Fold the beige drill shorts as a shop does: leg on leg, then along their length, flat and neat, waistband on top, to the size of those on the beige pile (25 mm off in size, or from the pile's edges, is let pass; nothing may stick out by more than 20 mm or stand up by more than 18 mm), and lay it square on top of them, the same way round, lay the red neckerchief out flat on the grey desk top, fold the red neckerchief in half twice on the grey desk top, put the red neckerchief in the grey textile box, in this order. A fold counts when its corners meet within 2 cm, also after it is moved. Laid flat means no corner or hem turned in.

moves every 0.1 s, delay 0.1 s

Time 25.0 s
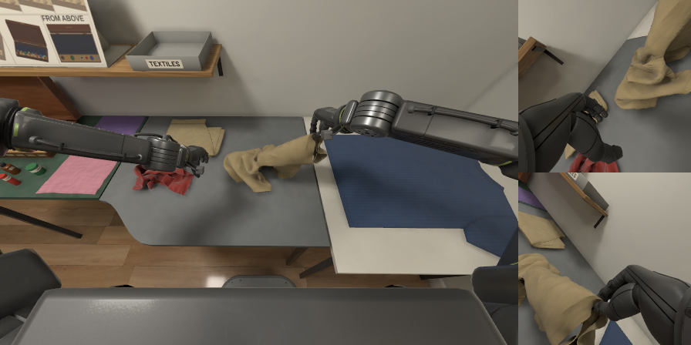C554 R545591349494598519472480594000t513532604i518545606m508545606r490538602l477572592e619550278 L448620338493600503480502402050t513492605i518430605m503429605r490428602l478430593e392530282 E500554

L444504471e464508447
L450508465500500500500e464516441
L460512461501499497500e467526438
L472516462501495493500e472536439
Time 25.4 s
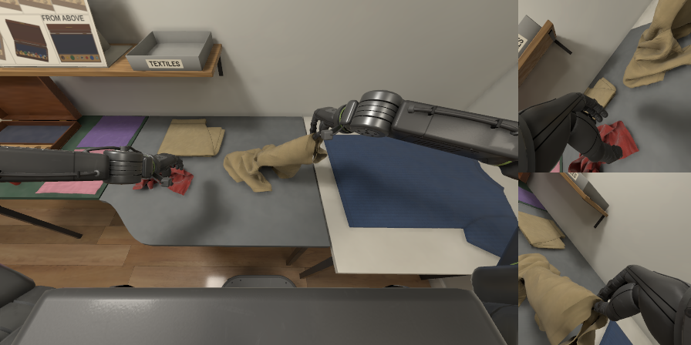C554 R545591349494598519472480594000t513532604i518545606m508545606r490538602l477572592e619550278 L431621330491600504480502402050t513492605i518430605m503429605r490428602l478430593e382533267 E500554

L482519469501490489500e480544446
R501500499 L490521480500484486500e488549455
L495521491498478484500e493552468
L500522500496475482500
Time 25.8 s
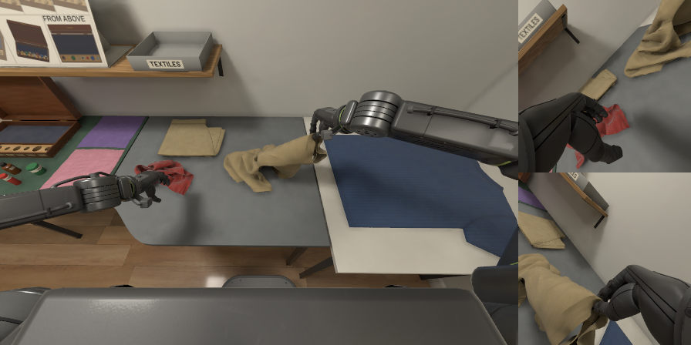C554 R545591349494598519472480594000t513532604i518545606m508545606r490538602l477572592e619550279 L423627319503600505491506401050t513492605i518430605m503429605r490428602l478430593e374547247 E500554

L509524506494474481500e503555491
L521524511494477480500e508552505
L536522517493481481500e513548523
L550520520492485482500e517548533
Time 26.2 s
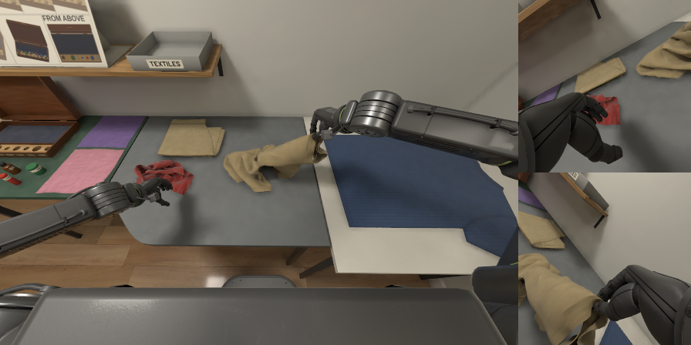C554 R545591349495598519472480594000t513532604i518545606m508545606r490538602l477572592e619550279 L426635321524597503521498402050t513492605i518430605m503429605r490428602l478430593e375566242 E500554

L560514522492490484500e522542543
L566509522492495487500e525533551
L568504521492498491500e528522557
L566500519493501496500e531512561
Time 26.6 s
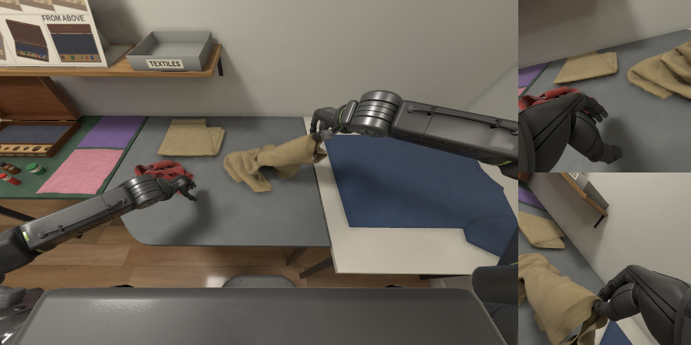C554 R545591349495598519472480594000t513532604i518545606m508545606r490538602l477572592e619550278 L446642328543590499534482408050t513492605i518430605m503429605r490428602l478430593e381582255 E500554

L561496516494503501500e533500563
L553494514495504506500e534490562
L544493513496504510500e534481559
L533491513499503513500e534474554
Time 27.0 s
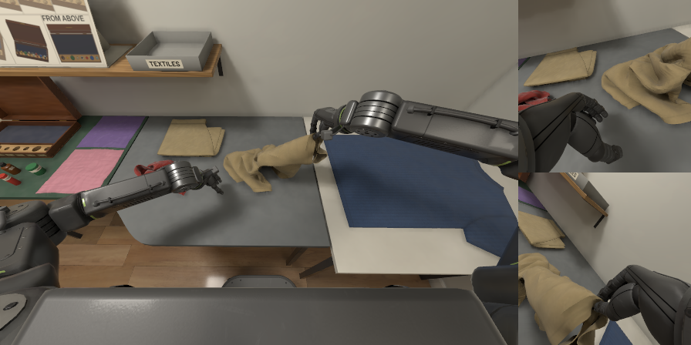C554 R545591349495598519472480594000t513532604i518545606m508545606r490538602l477572592e619550278 L470641334543590489531474409050t513492605i518430605m503429605r490428602l478430593e395582281 E500554

L523490514501502516500e533469548
L513488515503502517500e532465542
L506486516504501517500e530464535
L499485517505500517500e528464529
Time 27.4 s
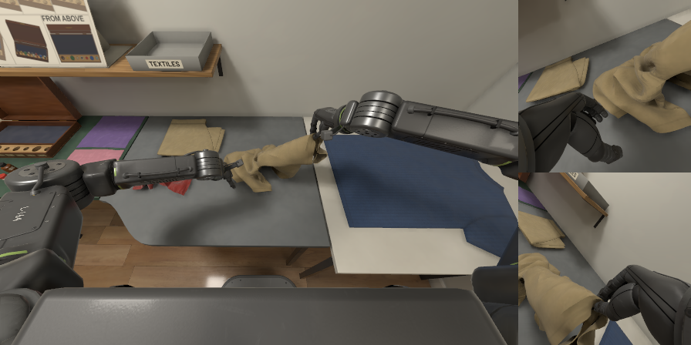C554 R545591349495598519472480594000t513532604i518545606m508545606r490538602l477572592e619550278 L477639339528595489533479408050t513492605i518430605m503429605r490428602l478430593e404574294 E500554

L495485516506499516500e523467522
L493485515506498514500e520471517
L493486513506498511500e518476513
L494489510504499509500e513481509
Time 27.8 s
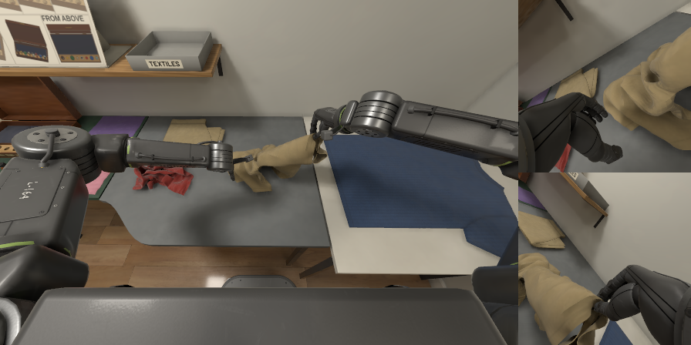C554 R545591349494598519472480594000t513532604i518545606m508545606r490538602l477572592e619550278 L476634345509600495536492407050t513492605i518430605m503429605r490428602l478430593e412562302 E500554

L495492506503499506500e510488506
Le505493503
hold
hold
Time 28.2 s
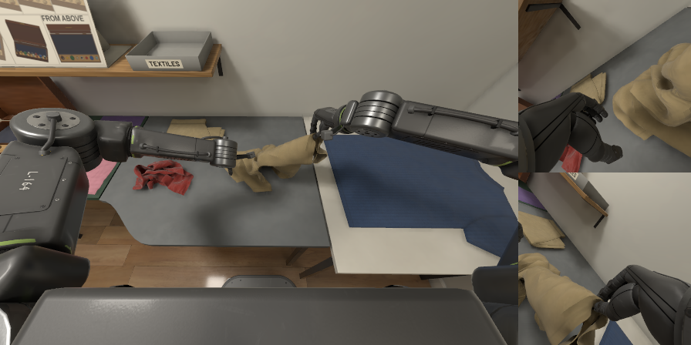C554 R545591349494598519472480594000t513532604i518545606m508545606r490538602l477572592e618550278 L474631348500600500538500408050t513492605i518430605m503429605r490428602l478430593e416557305 E500554

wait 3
L499499499
hold
hold
L500501499t500499500m500501500l499496499
L500514501500496500500t500495500i500505500m500505500r500505500l499499499e511503505
L500529505500491501500l499500499e523504510
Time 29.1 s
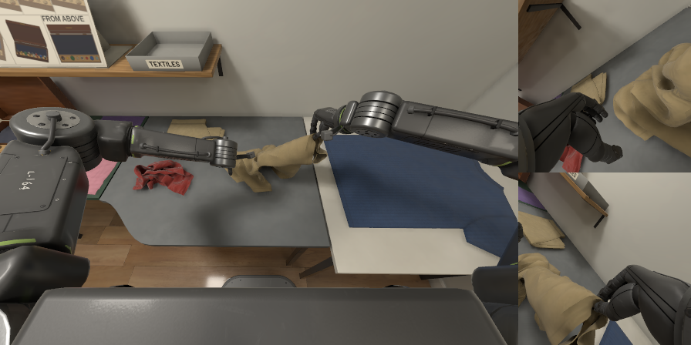C554 R545591349494598519472480594000t513532604i518545606m508545606r490538602l477572592e619550278 L474632348500600500539500408047t513491605i518431605m503431605r490430602l477429593e417557305 E500554

L501539507500488501500t500495500i500505500m500505500r500505500l500500499e530507512
L503541508501488500500t500492499i500504499m500502499l500502498e530515510
L506541507501489500500t500499500i500501500m500501500l499495498
L506539506501490500500l500504499
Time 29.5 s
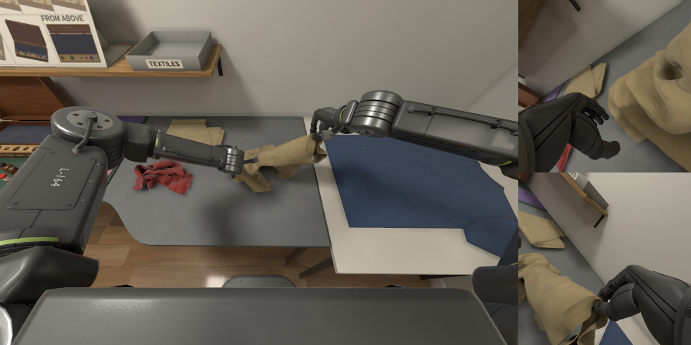C554 R545591349494598519472480594000t513532604i518545606m508545606r490538602l477572592e618550278 L474645351500600500550500414035t513484604i518436605m504435605r490434602l478433593e424559308 E500554

L505527503500493500500l499501499
L502513501
hold
hold
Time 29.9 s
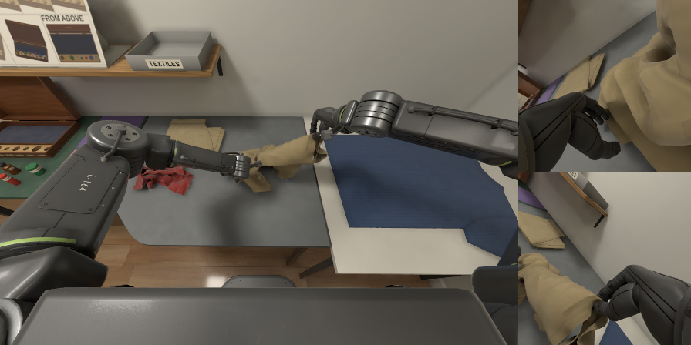C554 R545591348494598519472480594000t513532604i518545606m508545606r490538602l477572592e618550278 L476654353500600500557500418038t513486605i518435605m504435605r490434602l476433591e431567309 E500554

hold
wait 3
L500501499
L500503499
L499505499
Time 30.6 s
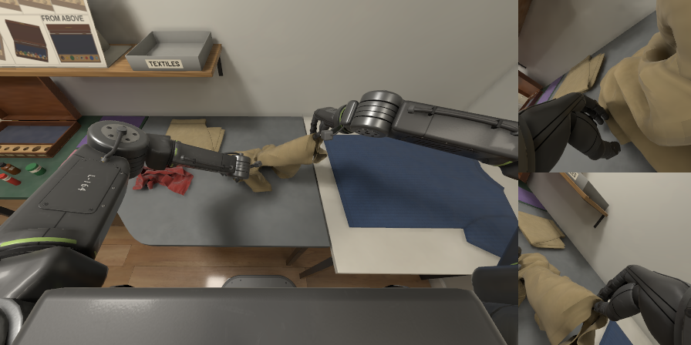C554 R545591348494598519472480594000t513532604i518545606m508545606r490538602l477572592e618550278 L476654353500600500557500418038t513486605i518435605m504435605r490434602l476433591e431567309 E500554

L499506499
L499506499
L500506499
L500506499
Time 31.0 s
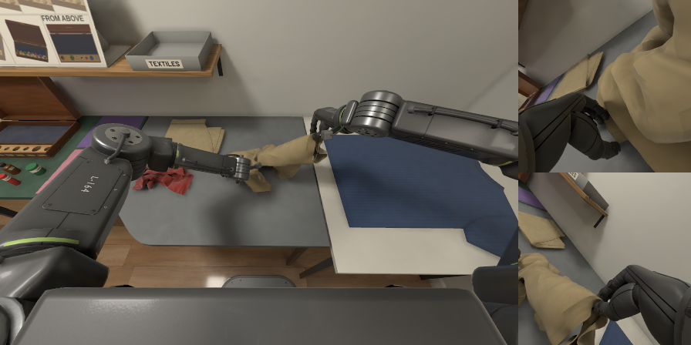C554 R545591348494598519472480594000t513532604i518545606m508545606r490538602l477572592e618550278 L476656353500600500557500418038t513486605i518435605m504435605r490434602l476433591e432569309 E500554

L499506499
L499507499
L499507499
L499499499
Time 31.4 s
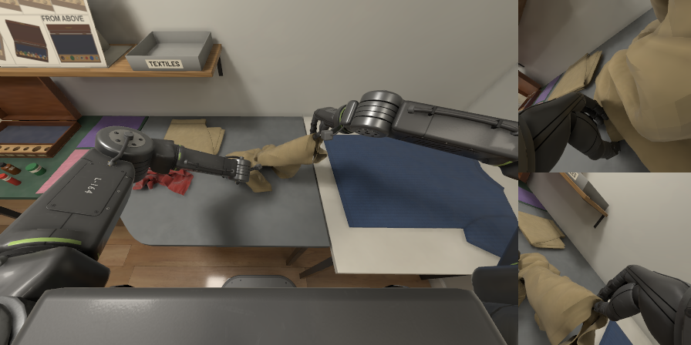C554 R545591349494598519472480594000t513532604i518545606m508545606r490538602l477572592e618550278 L476658353500600500557500418038t513486605i517436605m503435605r490434602l476433591e432570309 E500554

L499499499
hold
hold
hold
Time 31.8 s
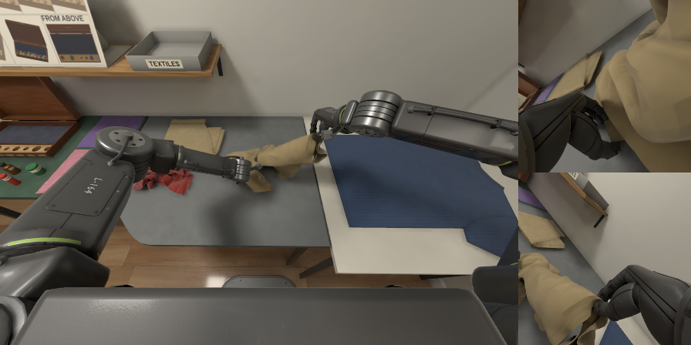C554 R545591349494598519472480594000t513532604i518545606m508545606r490538602l477572592e618550278 L476658353500600500557500418038t513486605i517436605m503435605r490434602l476433591e432570308 E500554

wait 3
Lt500499500i500501500m500501500r500501500l501502500
Lt500495500i500505500m500505500r500505500l501506500
L499501499
Lt500495500i500505500m500505500r500505500l500506500
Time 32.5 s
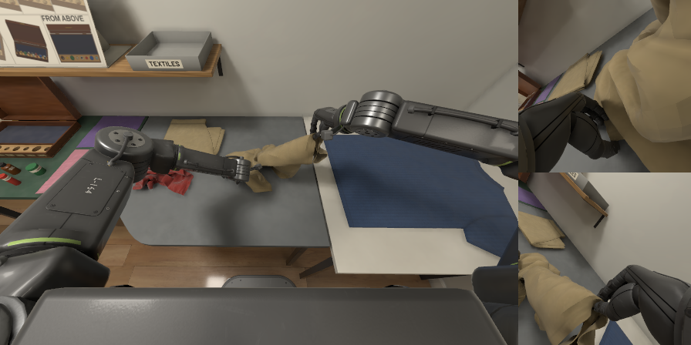C554 R545591349494598519472480594000t513532604i518545606m508545606r490538602l477572592e618550278 L476658353500600500557500418031t513483605i518439605m503439605r490438602l477438591e432570308 E500554

L500502499t500496500i500506500m500505500r500505500l500505500
Lt500496500m500505500r500505500l500505500
Lt500495500i500506500m500505500r500505500l500505500
Lt500495500i500506500m500505500r500505500l500505500
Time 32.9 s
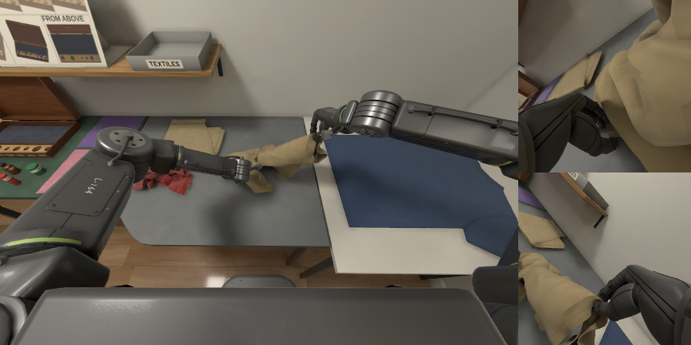C554 R545591349494598519472480594000t513532604i518545606m508545606r490538602l477572592e618550278 L476658353500600500557500418024t513479605i518442606m503444605r490444602l477443591e432570309 E500554

Lt500495500i500506500m500506500r500505500l500505500
Lt500494500i500507500m500506500r500505500l500504500
Lt500494500i500507500m500506500r500505500l500504500
Lt500493499i500508499m500506499r500505500l500505500
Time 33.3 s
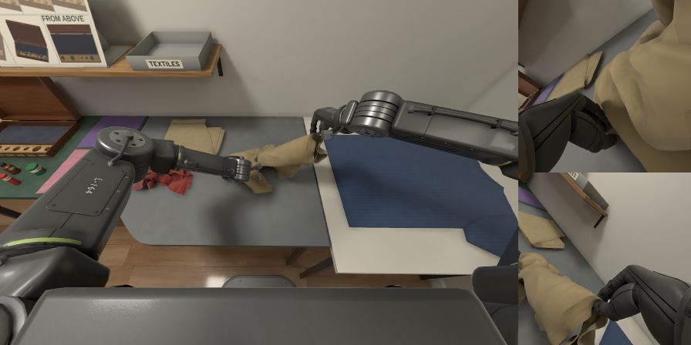C554 R545591349494598519472480594000t513532604i518545606m508545606r490538602l477572592e618550278 L476658353500600500557501418011t512473605i518448607m503452606r490451602l477450592e432570309 E500554

L499502498t500493500i500503499m500506500r500506500
Lt500493500m500506500r500506500l500505500
Lt500493499m500506499r500506500l500505500
Lt500492497i500504499m500503498r500505500l500505500
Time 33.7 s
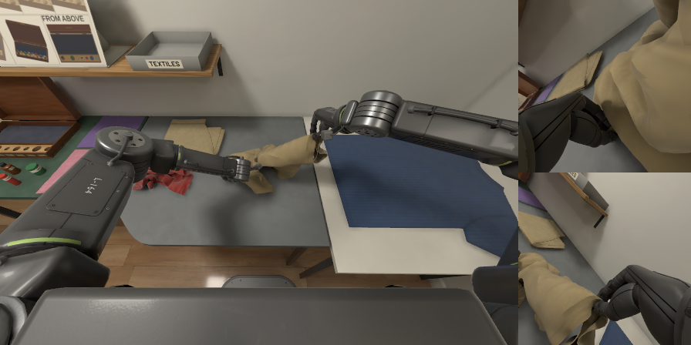C554 R545591349494598519472480594000t513532604i518545606m508545606r490538602l477572592e618550278 L476658353500600500557500418006t513471606i518451606m503455607r490457603l477455592e432570309 E500554

Lt502478491i499511496m501507496l500504500
Lt503469484i499517493m501510495
Lt505465480i499520491m501511495
hold
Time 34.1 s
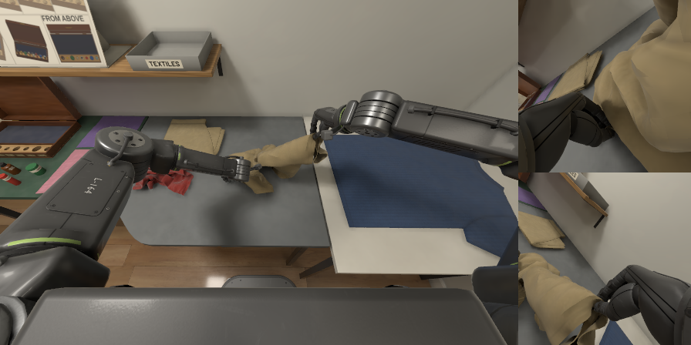C554 R545591349494598519472480594000t513532604i518545606m508545606r490538602l477572592e618550278 L476658353500600500557500418000t514465604i519452605m504458605r490461603l476460592e432570308 E500554

hold
Li499522490m501504497r500501500
hold
L499502499
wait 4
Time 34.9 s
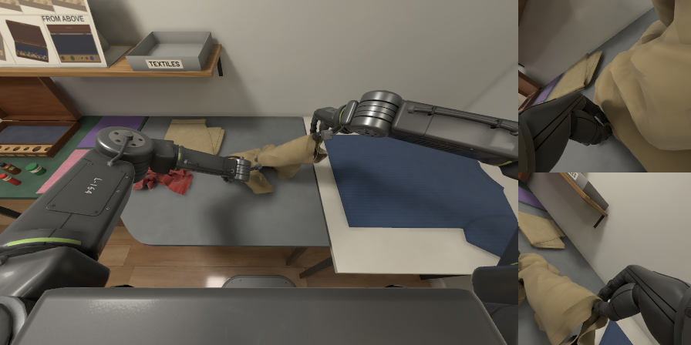C554 R545591349494598519472480594000t513532604i518545606m508545606r490538602l477572592e618550278 L476658353500600500557500418000t513462604i517451606m504465601r490462603l476460592e432570309 E500554

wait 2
L496491499500502500500
L494480499500504500500
L492470499500505500500
L491465499500506500500
L491462498500507500500e479473497
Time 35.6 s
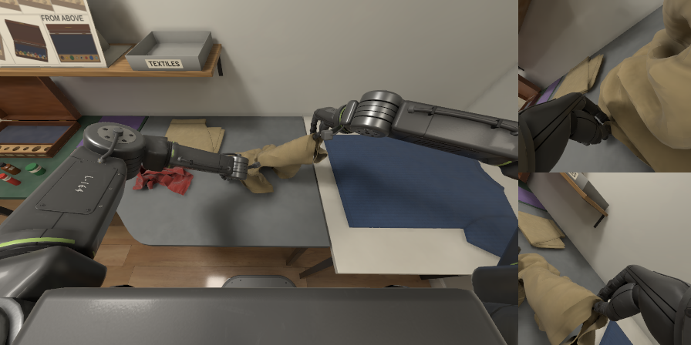C555 R545591348494598519472480594000t513532604i518545606m508545606r490538602l477572592e618550278 L475652353500600500554500416000t513461603i517450606m504465602r490462603l476460592e429567308 E500554

L490460498500508500500e479469496
L489458497501509500500e478469494
L488457497501509500500e476471492
L488455497503509501500e476471489
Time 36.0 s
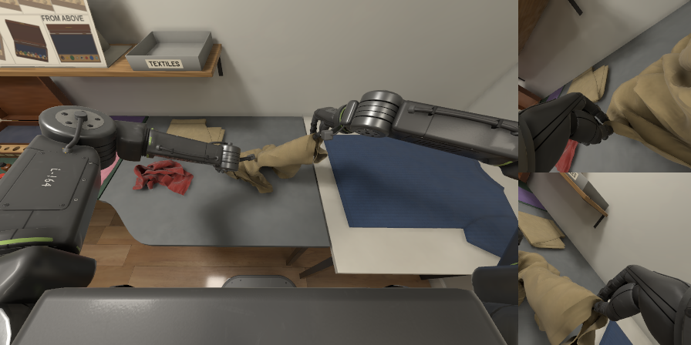C554 R545591349494598519472480594000t513532604i518545606m508545606r490538602l477572592e619550278 L471639352500600501546501411000t513461603i517450606m504465602r490462603l476460592e421556307 E500554

L488454496504509501500e478472488
L487454496505509502500e478472486
L487454496506509502500
L487455496508510502500
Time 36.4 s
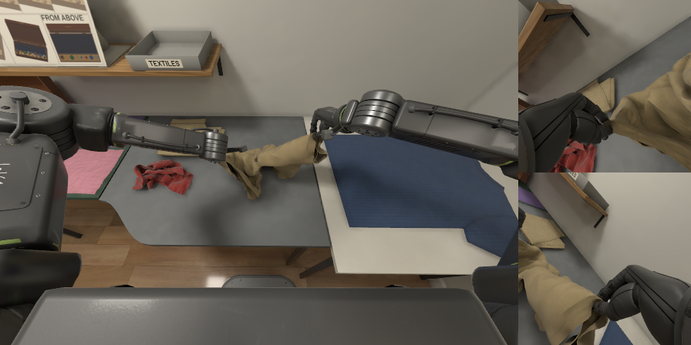C554 R545591349494598519472480594000t513532604i518545606m508545606r490538602l477572592e619550278 L467620351498600506534506406000t513461603i517450606m504465602r490462603l476460592e410544301 E500554

L487456495509510502500
L487457495510509502500e477481479
L488459495510509502500e479483479
L488462495510509503500e480485479
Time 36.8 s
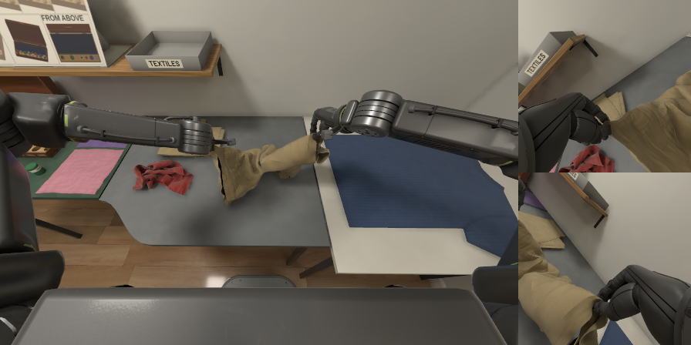C554 R545591349494598519472480594000t513532604i518545606m508545606r490538602l477572592e619550278 L463607351498599516524516404000t513460603i517450606m504465602r490462603l476460592e403538295 E500554

L489464495510508503500e481489479
L489466496510508503500e482492479
L490470496510507502500e483494480
L493480497
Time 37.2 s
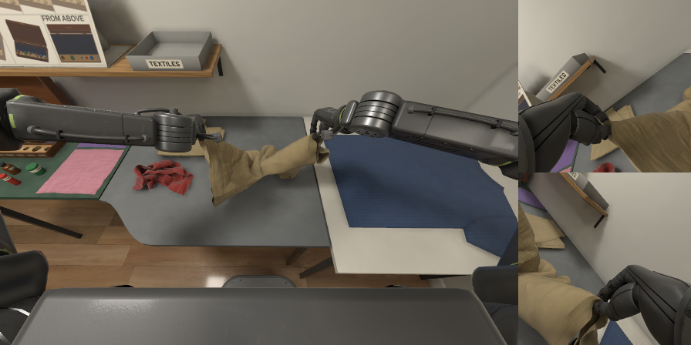C554 R545591349494598519472480594000t513532604i518545606m508545606r490538602l477572592e619550278 L458592350497595530512530405000t513460603i517450607m504465602r490462603l476460592e394533286 E500554

L497490498
hold
hold
hold
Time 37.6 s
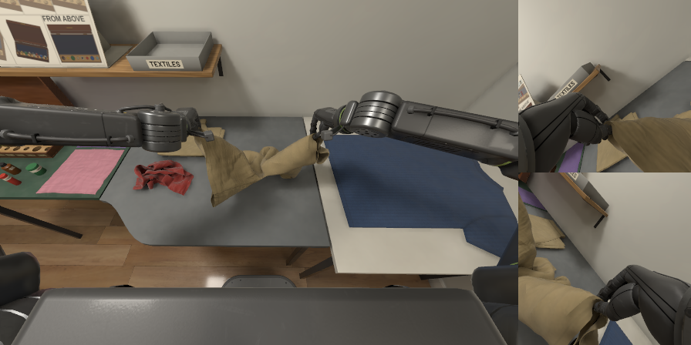C554 R545591349494598519472480594000t513532604i518545606m508545606r490538602l477572592e619550278 L457589350497594534509534406000t513460603i517449607m504465602r490462603l476460592e393533284 E500554

hold
hold
hold
hold
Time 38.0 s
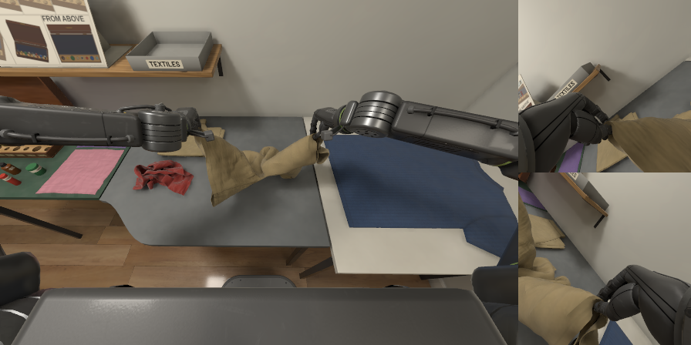C554 R545591349494598519472480594000t513532604i518545606m508545606r490538602l477572592e619550278 L457589350497594534509534406000t513460603i517449607m504465602r490462603l476460592e393533284 E500554

hold
hold
hold
R502488497502500501500 L498489497502502500500
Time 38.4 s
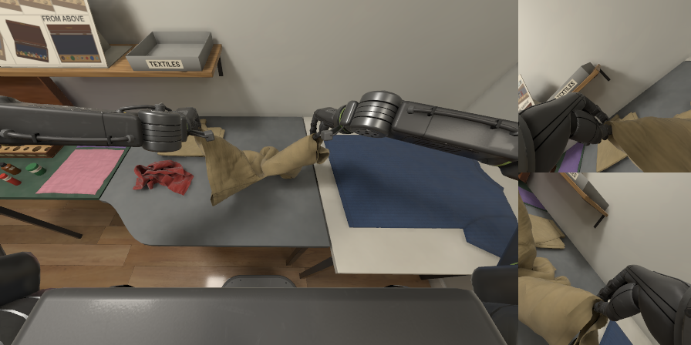C554 R545592349494598519472480594000t513532604i518545606m508545606r490538602l477572592e619550278 L457589350497594534509534406000t513460603i517449607m504465602r490462603l476460592e393533284 E500554

R505477496505500501500 L497479496504503500500
R508468495507500502500 L497469495506505500500
R509464495508500502500 L497465495506505500500
R509461495509500503500 L497462495506505500500
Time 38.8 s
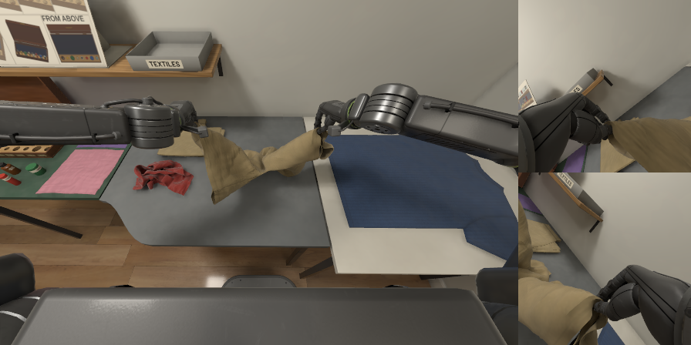C554 R547584348493597524472475593000t513533604i518545606m508545606r490538602l477572592e620549275 L456582349498592538505538408000t513460603i517449607m504465602r490462603l476460592e391532281 E500554

R510460495509500503500 L496461495506505500500e489492480
R510457494509500503500 L496459495507506499500e490493479
R511456494509500503500 L496458495508506499500e490494479
R511454494510500503500 L496456494508506499500e491496480
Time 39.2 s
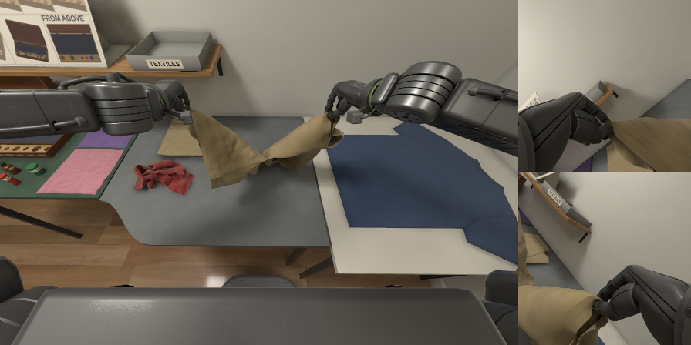C554 R550569347490593535474464589000t513533604i518545606m508545606r490538602l477572592e623547269 L455568348502589545500545411000t513460603i517449607m504465602r490462603l476460592e387530274 E500554

R511454494511500503500 L496456494508506500500t504472482e491497481
R511454494510500503500 L496456494508507500500e492498481
R511455494510500503500 L496457495507507500500
R510456494510500503500 L496458495507506499500
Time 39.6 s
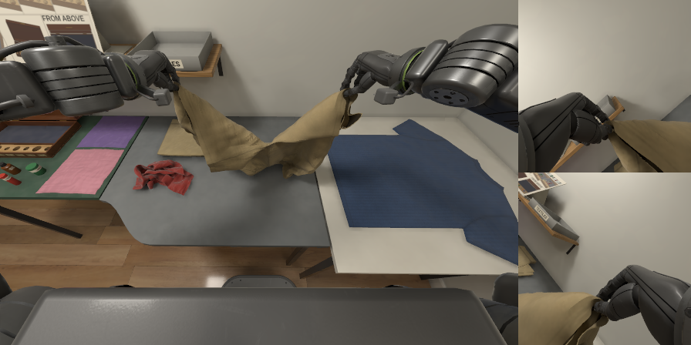C554 R554553346486588546475452584000t513533604i518545606m508545606r490538602l477572592e626544264 L454552346506585553493553416000t513459603i517449607m504465601r490462603l476460592e384528267 E500554

R510457494510500503500 L496458495507506499500
R510459494509500503500 L496461494507505499500
R509461495508500503500 L496463495507505500500
R509465495508500502500 L496466495506505500500
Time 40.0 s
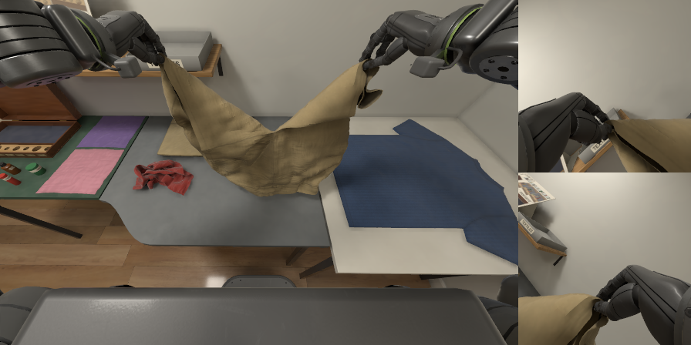C554 R558538344483581556477442578000t513533604i518545606m508545606r490538602l477572592e627543260 L453538345510580559488560421000t513458602i517449607m504465601r490462603l476460592e381528262 E500554

R507469496507500502500 L497470496505504500500
R505479496505500501500 L498479497504503500500e499496494
R502489498503500501500
hold
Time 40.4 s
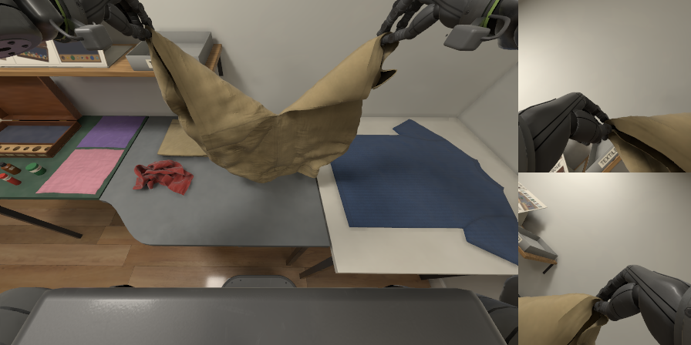C554 R560528344482577562478436573000t513533604i518546606m508545606r490538602l477572592e628542258 L452528345513576563484565425000t513458602i517449607m504466601r490462603l476460592e381528259 E500554

R500499499
hold
hold
hold
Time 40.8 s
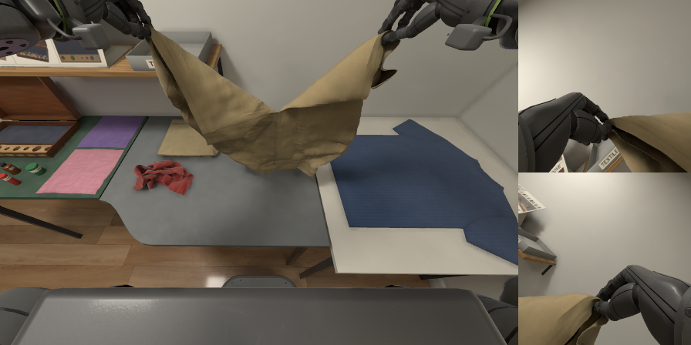C554 R560528344482576562478435573000t513533604i518546606m508545606r490538602l477572592e628542258 L452528345513576563484565426000t513458602i517449607m504466601r490462603l476460592e381527258 E500554

hold
hold
L500499498
hold
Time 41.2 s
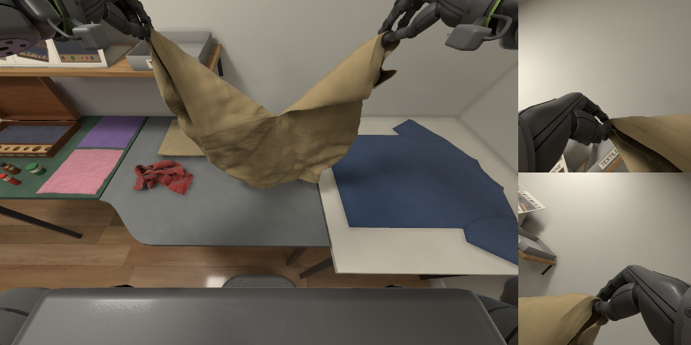C554 R560528344482576562478435573000t513533604i518546606m508545606r490538602l477572592e628542258 L452528345513576563484565426000t513458602i517449607m504466601r490462603l476460592e381527258 E500554

hold
hold
hold
hold
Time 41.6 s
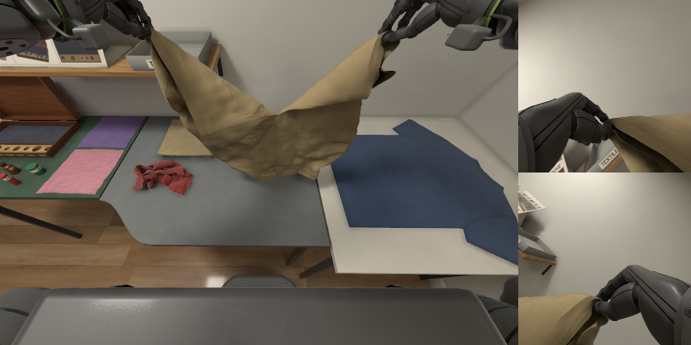C554 R560528344482576562478435573000t513533604i518546606m508545606r490538602l477572592e628542258 L452528345513576563484565426000t513458602i517449607m504466601r490462603l476460592e381527258 E500554

hold
hold
hold
hold
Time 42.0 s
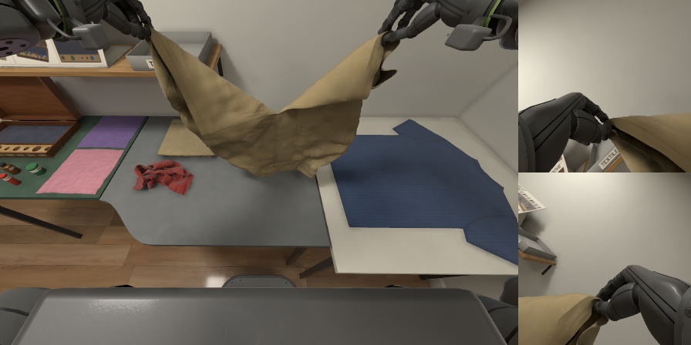C554 R560528344482576562478435573000t513533604i518546606m508545606r490538602l477572592e628542258 L452528345513576563484565426000t513458602i517449607m504466601r490462603l476460592e381527258 E500554

hold
hold
hold
hold
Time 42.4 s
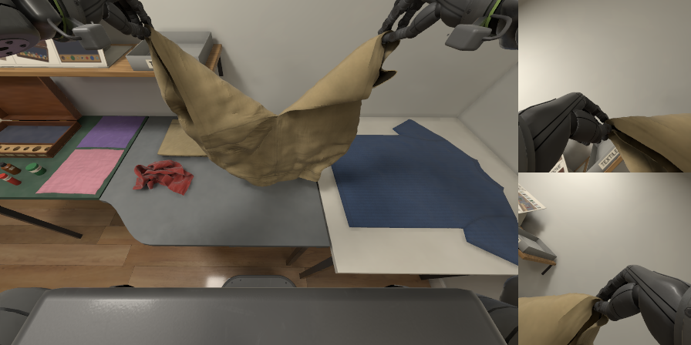C554 R560528344482576562478435573000t513533604i518546606m508545606r490538602l477572592e628542258 L452528345513576563484565426000t513458602i517449607m504466601r490462603l476460592e381527258 E500554

hold
hold
hold
hold
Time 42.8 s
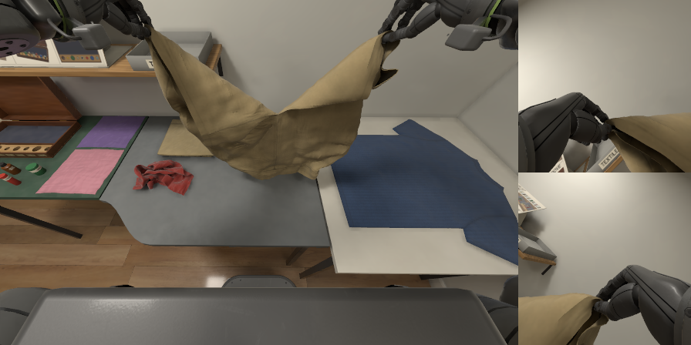C554 R560528344482576562478435573000t513533604i518546606m508545606r490538602l477572592e628542258 L452528345513576563484565426000t513458602i517449607m504466601r490462603l476460592e381527258 E500554

hold
hold
hold
hold
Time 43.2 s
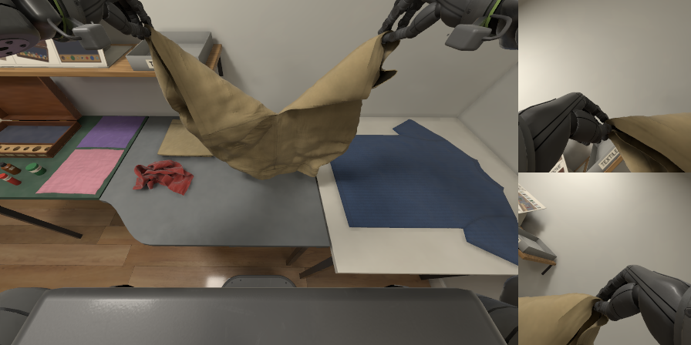C554 R560528344482576562478435573000t513533604i518546606m508545606r490538602l477572592e628542258 L452528345513576563484565426000t513458602i517449607m504466601r490462603l476460592e381527258 E500554

hold
hold
hold
hold
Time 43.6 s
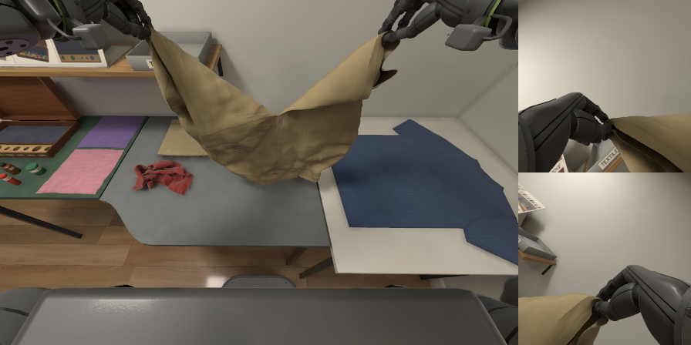C554 R560528344482576562478435573000t513533604i518546606m508545606r490538602l477572592e628542258 L452528345513576563484565426000t513458602i517449607m504466601r490462603l476460592e381527258 E500554

hold
hold
hold
hold
